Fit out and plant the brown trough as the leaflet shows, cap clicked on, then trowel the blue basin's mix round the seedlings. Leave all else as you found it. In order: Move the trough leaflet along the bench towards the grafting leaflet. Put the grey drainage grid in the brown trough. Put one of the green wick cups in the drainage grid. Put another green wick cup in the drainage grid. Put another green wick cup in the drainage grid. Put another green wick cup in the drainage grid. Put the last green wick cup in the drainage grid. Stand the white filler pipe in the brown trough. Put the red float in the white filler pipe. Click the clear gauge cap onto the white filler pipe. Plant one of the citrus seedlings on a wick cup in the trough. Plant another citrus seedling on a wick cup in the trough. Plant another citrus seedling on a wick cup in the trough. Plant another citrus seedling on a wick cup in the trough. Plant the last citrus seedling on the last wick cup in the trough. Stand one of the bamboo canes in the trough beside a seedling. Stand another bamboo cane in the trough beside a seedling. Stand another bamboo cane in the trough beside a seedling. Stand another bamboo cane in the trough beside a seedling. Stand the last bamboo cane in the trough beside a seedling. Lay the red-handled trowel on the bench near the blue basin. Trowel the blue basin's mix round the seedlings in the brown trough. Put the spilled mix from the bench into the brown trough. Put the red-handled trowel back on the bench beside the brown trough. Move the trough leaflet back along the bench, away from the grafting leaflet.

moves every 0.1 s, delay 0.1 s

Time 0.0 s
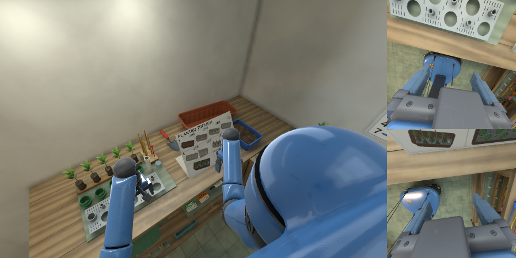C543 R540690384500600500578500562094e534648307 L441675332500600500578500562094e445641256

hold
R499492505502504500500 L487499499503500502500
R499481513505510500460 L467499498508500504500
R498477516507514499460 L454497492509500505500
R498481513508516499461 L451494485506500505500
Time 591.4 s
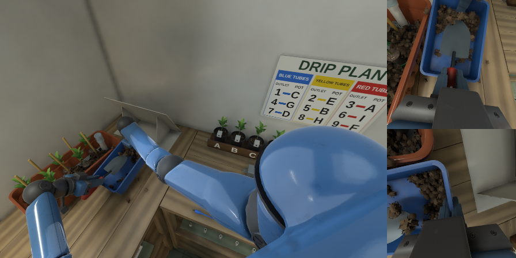C543 R421673403493596527547479586008e480614329 L393668352532573560588501452021e418638251

hold
hold
hold
hold
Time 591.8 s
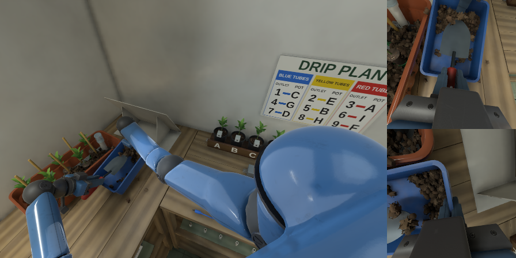C543 R421673403493596527547479586008e480614329 L393668352532573560588501452021e418638251

hold
hold
hold
hold
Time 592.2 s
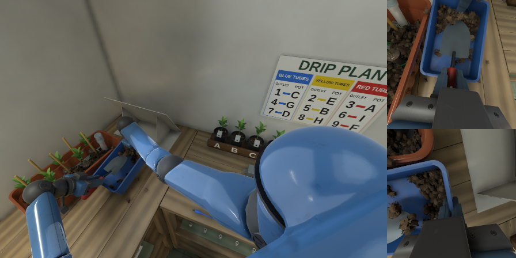C543 R421673403493596527547479586008e480614329 L393668352532573560588501452021e418638251

hold
hold
hold
hold
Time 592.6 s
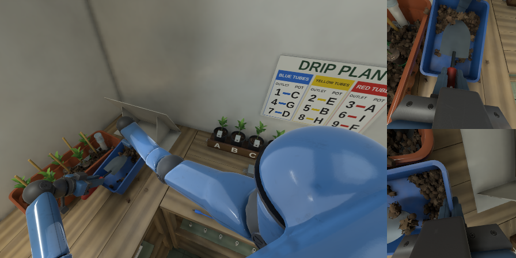C543 R421673403493596527547479586008e480614329 L393668352532573560588501452021e418638251

hold
hold
hold
hold
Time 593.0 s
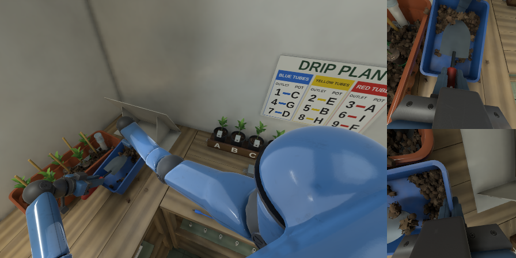C543 R421673403493596527547479586008e480614329 L393668352532573560588501452021e418638251

hold
hold
hold
hold
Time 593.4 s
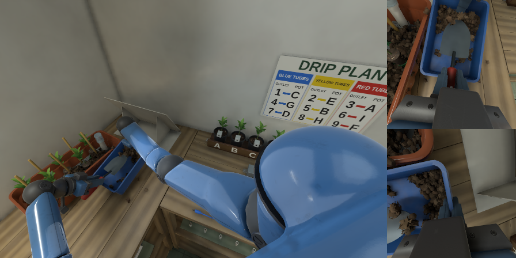C543 R421673403493596527547479586008e480614329 L393668352532573560588501452021e418638251

hold
hold
hold
hold
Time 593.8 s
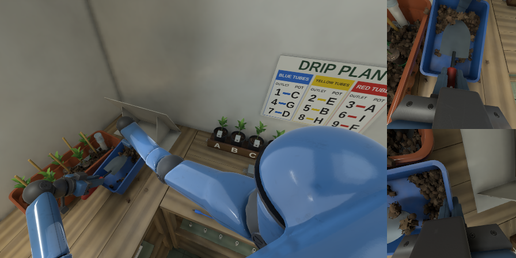C543 R421673403493596527547479586008e480614329 L393668352532573560588501452021e418638251

L496486497499497500500
L491475496498494501500
L489478501498489503500
L487486506499484503500
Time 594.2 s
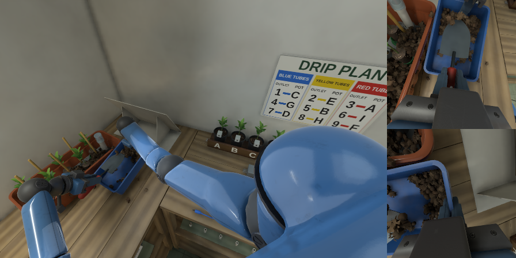C543 R421673403494596527547479586008e480614329 L391663351529574561590501456021e418638251

L483492510499483500500
L480497513497485495500
L477501514495489489500
L476504513495492486500
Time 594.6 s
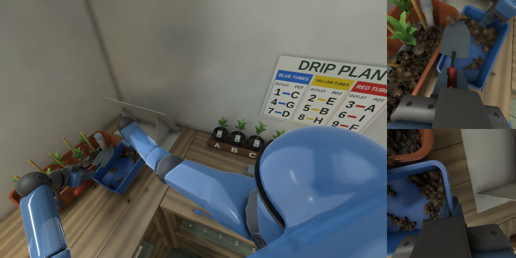C543 R421673403493596527547479586008e480614329 L383659355515576563598499479021e417636254

L482502511494492485500
L491499508493492485500
L498496505493493485500
L502495504493492485500
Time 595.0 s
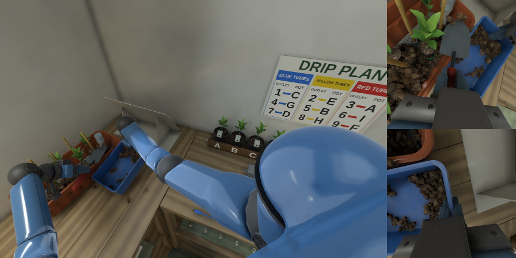C543 R421673403494596527547479586008e480614329 L376661361525578558596475492021e408624262

L504494504493492486500
L504494504493492486500
L504494504493492485500
L504494504493492485500
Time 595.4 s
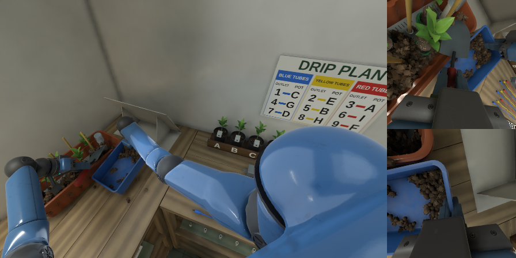C543 R421673403493596527547479586008e480614329 L377659363536577553588453508021e403616267

L505493504495491485500
L505492503496490485500
L505492501497490485500
L505492500498490485500
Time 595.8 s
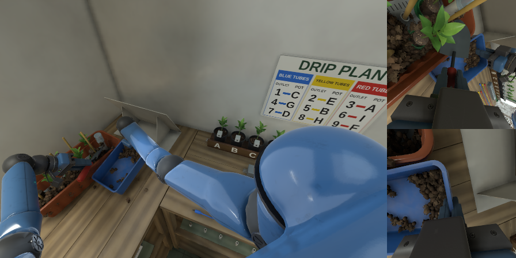C543 R421673403493596527547479586008e480614329 L378657365546572552573436524021e400608271

L504492500500489485500
L504491500501489486500
L505491499501489486500
L505491499502489486500
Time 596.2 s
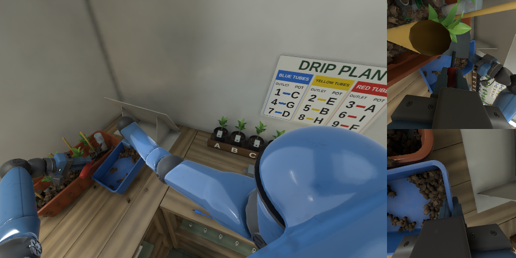C543 R421673403494596527547479586008e480614329 L380653365552561559551422536021e399612268

L504492499502489485500
L503493499502489485500
L503494498503490485500
L504495498503490484500
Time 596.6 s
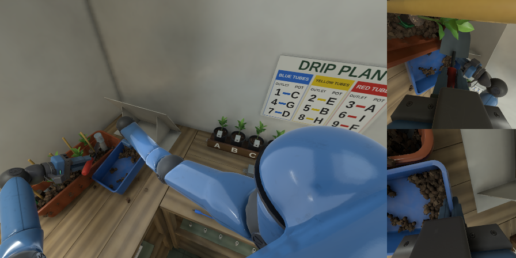C543 R421673403493596527547479586008e480614329 L382650365553548570526412541021e402619263

L504496499503491484500
L503497499504491484500
L502497499504491484500
L503498498504492484500
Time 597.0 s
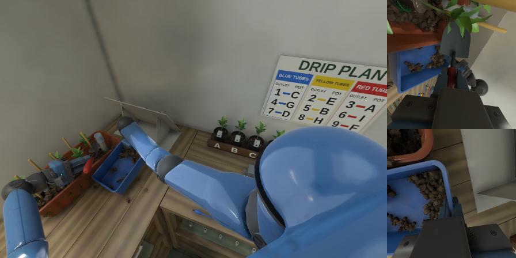C543 R421673403493596527547479586008e480614329 L383649365552531579497408538021e405626258

L503499498504493484500
L502499498504493485500
L501498499503495491500
hold
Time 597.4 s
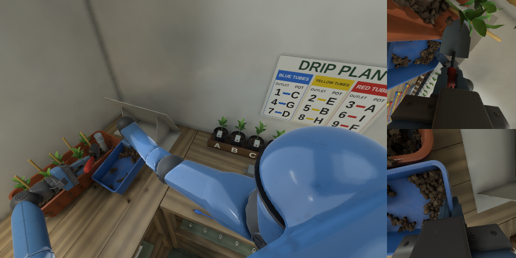C543 R421673403493596527547479586008e480614329 L384649364548515586470410532021e408631253

hold
hold
hold
hold
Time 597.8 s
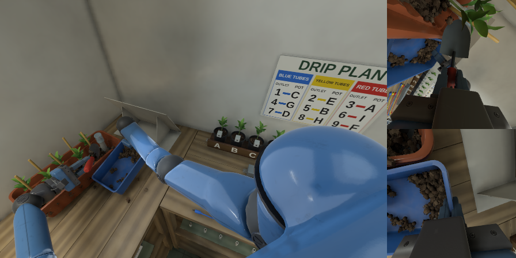C543 R421673403493596527547479586008e480614329 L384648364547513587468410530021e408632253

hold
hold
hold
hold
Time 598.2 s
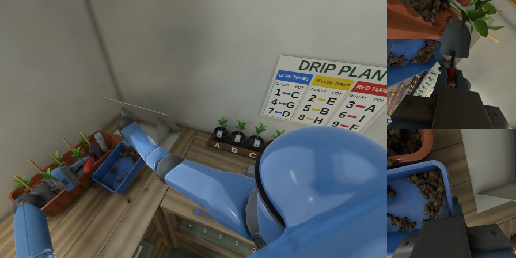C543 R421673403493596527547479586008e480614329 L384649364547513587468410530021e408632253

hold
hold
hold
hold
